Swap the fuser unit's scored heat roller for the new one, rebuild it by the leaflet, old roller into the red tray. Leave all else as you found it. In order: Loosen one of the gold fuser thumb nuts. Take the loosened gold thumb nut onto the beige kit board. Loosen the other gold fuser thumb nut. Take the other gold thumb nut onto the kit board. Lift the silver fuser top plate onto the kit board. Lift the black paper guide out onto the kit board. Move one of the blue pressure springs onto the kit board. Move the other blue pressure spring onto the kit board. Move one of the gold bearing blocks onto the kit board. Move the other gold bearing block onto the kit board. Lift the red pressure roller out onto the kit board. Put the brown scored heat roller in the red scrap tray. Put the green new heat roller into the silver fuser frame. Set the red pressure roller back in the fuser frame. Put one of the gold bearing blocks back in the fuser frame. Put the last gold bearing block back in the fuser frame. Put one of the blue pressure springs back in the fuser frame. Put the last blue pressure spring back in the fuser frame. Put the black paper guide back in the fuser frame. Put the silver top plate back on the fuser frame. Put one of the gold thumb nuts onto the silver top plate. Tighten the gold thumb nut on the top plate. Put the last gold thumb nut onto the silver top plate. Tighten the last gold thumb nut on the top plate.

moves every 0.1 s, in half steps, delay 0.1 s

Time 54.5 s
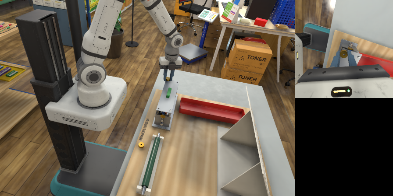C539 R538654481500600500599500516023e480527457

R500500500499388499500
R500500500499382499500
R499500499499382499500
R499500499499382499500
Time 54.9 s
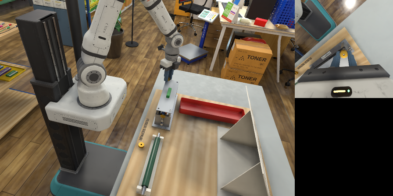C539 R539654481500600500557500583023e479527457

R499500499499382499500
R499500499499382499500
R497500497497380500500
R497500497497380500500
